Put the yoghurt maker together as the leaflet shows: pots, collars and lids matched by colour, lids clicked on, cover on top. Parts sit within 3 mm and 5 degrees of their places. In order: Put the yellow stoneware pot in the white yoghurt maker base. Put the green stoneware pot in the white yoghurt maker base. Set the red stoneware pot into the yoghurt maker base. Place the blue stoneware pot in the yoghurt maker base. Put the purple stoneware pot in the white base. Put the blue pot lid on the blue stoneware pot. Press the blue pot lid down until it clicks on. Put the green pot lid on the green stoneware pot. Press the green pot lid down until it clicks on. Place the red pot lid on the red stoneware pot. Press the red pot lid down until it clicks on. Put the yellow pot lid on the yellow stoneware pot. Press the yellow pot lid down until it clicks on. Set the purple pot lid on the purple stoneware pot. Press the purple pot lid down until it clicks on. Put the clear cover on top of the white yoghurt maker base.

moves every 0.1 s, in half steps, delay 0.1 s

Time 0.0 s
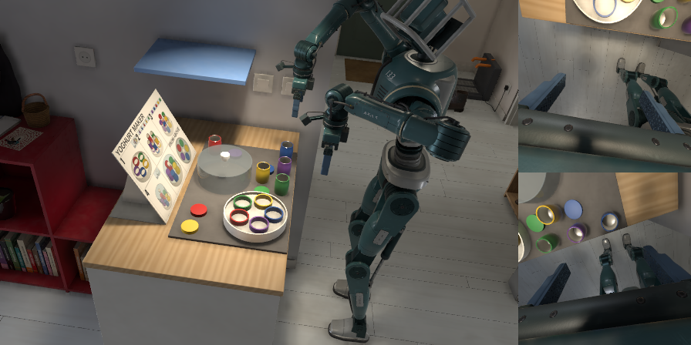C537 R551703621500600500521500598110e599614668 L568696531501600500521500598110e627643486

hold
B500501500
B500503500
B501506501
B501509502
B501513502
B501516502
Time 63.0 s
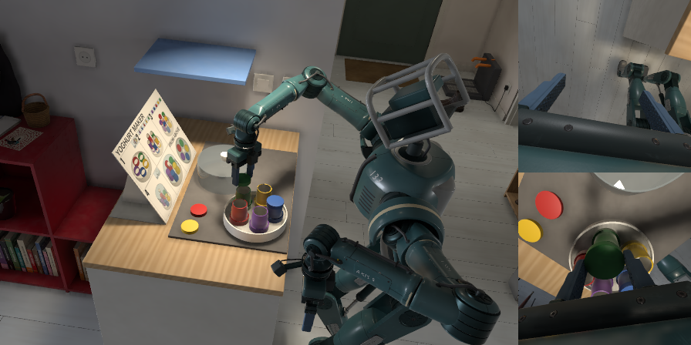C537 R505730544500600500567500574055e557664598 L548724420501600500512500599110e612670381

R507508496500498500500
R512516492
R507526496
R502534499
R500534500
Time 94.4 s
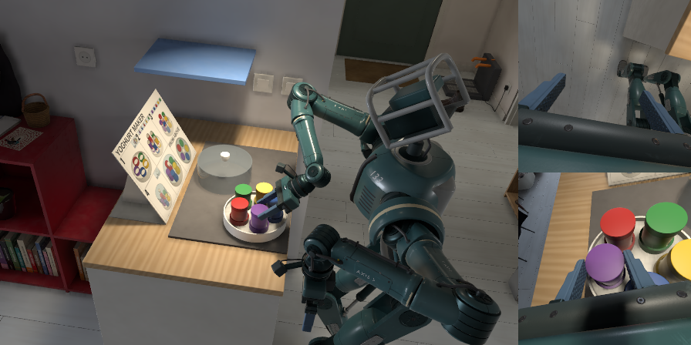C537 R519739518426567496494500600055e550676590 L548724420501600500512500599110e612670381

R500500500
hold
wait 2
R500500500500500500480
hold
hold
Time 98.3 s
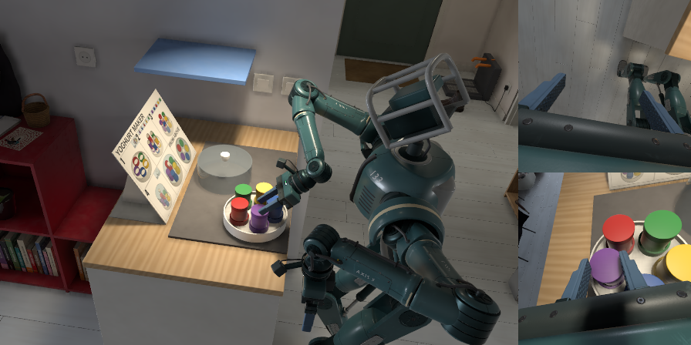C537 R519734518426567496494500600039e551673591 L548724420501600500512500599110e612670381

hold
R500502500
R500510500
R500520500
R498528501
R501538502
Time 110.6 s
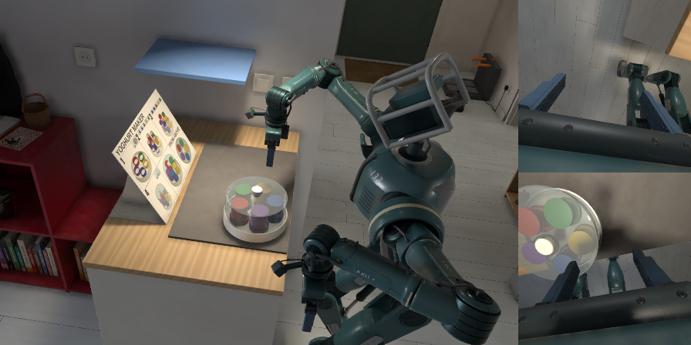C537 R527716559499600500512500599080e572666620 L548724420501600500512500599110e612670381

hold
hold
hold
hold
hold
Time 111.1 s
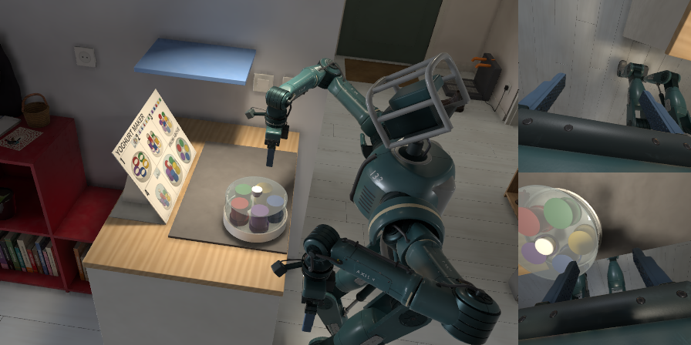C537 R527716559499600500512500599080e572666620 L548724420501600500512500599110e612670381

done
